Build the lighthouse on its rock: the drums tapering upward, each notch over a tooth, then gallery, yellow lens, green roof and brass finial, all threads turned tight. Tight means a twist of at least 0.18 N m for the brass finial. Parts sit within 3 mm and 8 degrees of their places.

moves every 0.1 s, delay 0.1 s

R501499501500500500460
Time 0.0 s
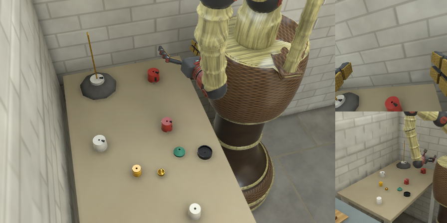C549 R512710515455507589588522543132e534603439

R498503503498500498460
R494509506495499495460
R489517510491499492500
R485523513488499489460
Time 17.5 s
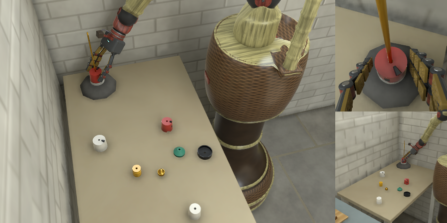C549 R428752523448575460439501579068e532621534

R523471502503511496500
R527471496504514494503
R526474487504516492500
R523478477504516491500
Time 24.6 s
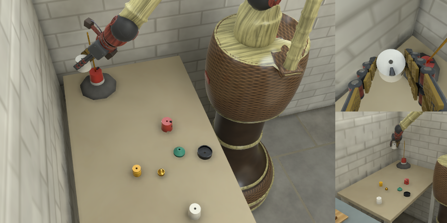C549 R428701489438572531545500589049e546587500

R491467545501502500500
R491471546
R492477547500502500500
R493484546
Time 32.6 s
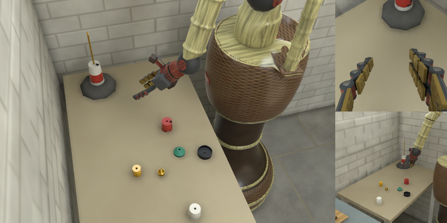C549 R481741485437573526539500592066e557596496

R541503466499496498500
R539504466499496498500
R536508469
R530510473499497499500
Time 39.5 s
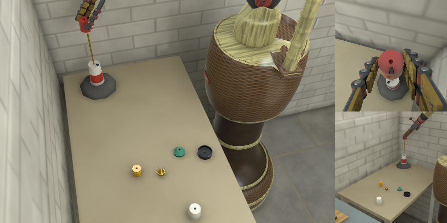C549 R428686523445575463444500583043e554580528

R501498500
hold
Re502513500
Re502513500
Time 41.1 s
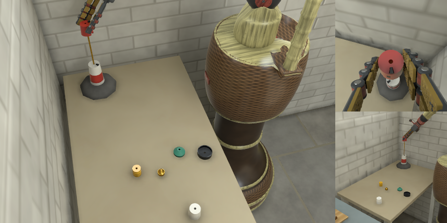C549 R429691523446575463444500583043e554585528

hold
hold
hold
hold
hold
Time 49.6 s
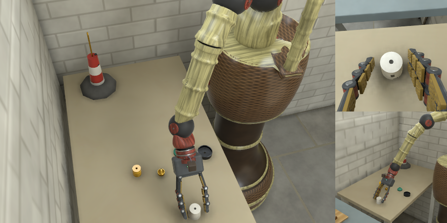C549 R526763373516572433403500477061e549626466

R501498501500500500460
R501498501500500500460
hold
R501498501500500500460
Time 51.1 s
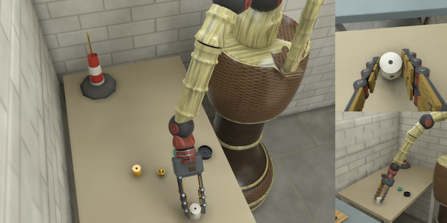C549 R526763373516572433403500477038e549626466

hold
hold
R500485503500501500500
R498472507500502500500
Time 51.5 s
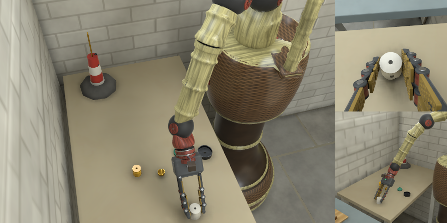C549 R526763373516572433403500477038e549626466

R492461514500504500500
R486458523500506500500
R479461531500508500500
R475469538500510500500
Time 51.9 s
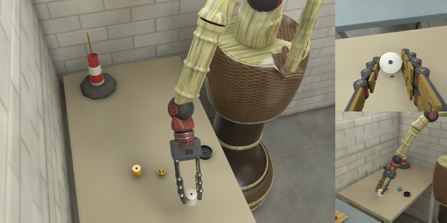C549 R521747380510572432401500485038e551613473

R473476542500512500500
R472479543500513500500
R471481544500512500500
R470480544500512500500
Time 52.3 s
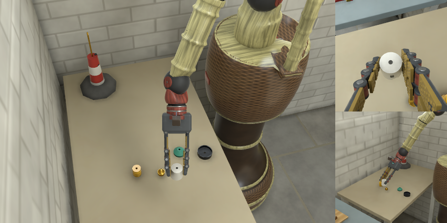C549 R510738398498572431400500502038e554603486

R471480544501513500500
R471480544501513500500
R471479544500513500500
R471479544500513500500
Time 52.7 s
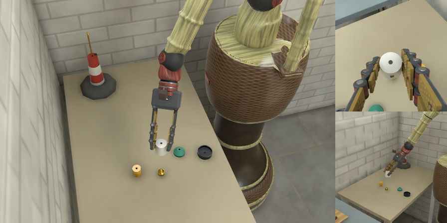C549 R497730417486572432402500521038e557596497

R471479544501513500500
R471478544501513500500
R471478544500513500500
R471478544500513500500
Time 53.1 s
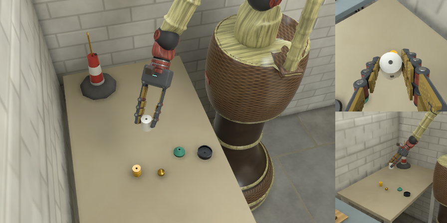C549 R485721436473572436408500539038e560589506

R471479544501513500500
R470478544501513501500
R471479544500513500500
R471479545500513500500
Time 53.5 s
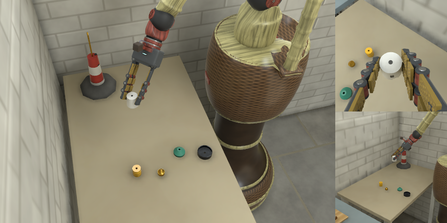C549 R473713454462572442417500555038e562582512

R471479545501514500500
R471480545501514500500
R471479545500513500500
R470479545500513501500
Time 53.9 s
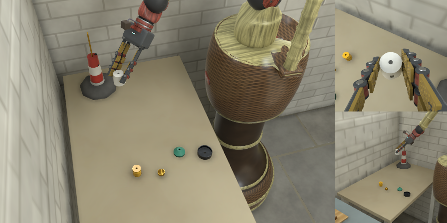C549 R460705473452572450429501570038e563577516

R470479546501513501500
R471479546501513500500
R471478545500514500500
R471479545500514500500
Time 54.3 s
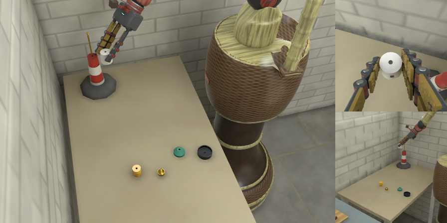C549 R448696492444572460443501582038e561572520

R471480546501513501500
R471480545501513501500
R473483542500513500500
R477487537500511500500
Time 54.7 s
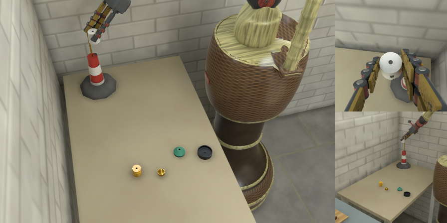C549 R436688511437572472460500591038e557568523

R482491529501508501500
R488494520501506501500
R495496510
R499497503
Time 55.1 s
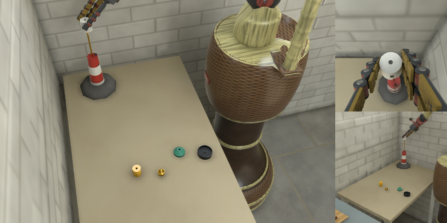C549 R429686522434572479470500595038e553567525

R501498500500501500500
hold
hold
hold
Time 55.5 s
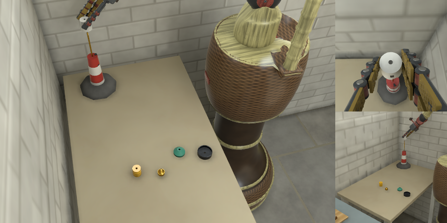C549 R429686522434572480471500596038e552567525

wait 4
R501500500
R501502500
R501504500
R501504500
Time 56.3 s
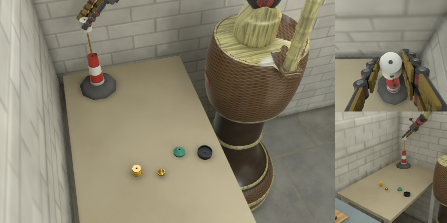C549 R429687522434572480471500596038e552567525

R501504500
R501503500
R502504500
R501503501
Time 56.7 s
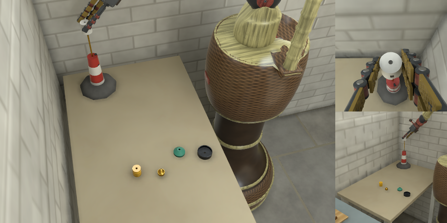C549 R428689522434572480471500596038e551569525

R501504501
R501505500
R502504500
hold
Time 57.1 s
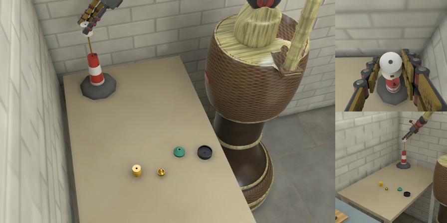C549 R428692522434573480471500596038e550571526

hold
hold
R501508500
R501519500
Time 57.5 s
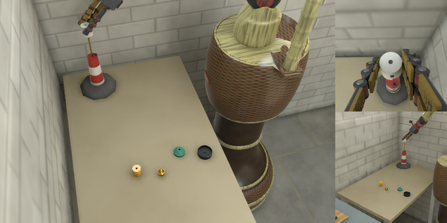C549 R429692522434572480471500596038e551571525

R501529500
R501534501
R501536501500500501500
R501534500
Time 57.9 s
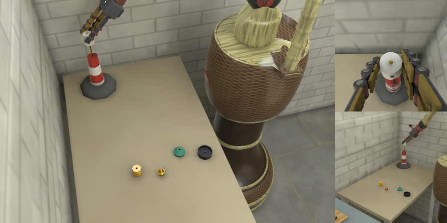C549 R428704522434573479470500596038e547580526

R502527500
R502520500
R502513501
R502508501
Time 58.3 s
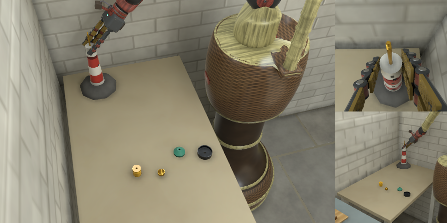C549 R428717522434572479470500595038e545591526

R501503500
hold
hold
R501500500500500500514
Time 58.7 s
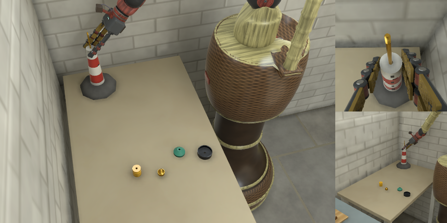C549 R428719522434572480470500595038e545593526

hold
hold
hold
hold
hold
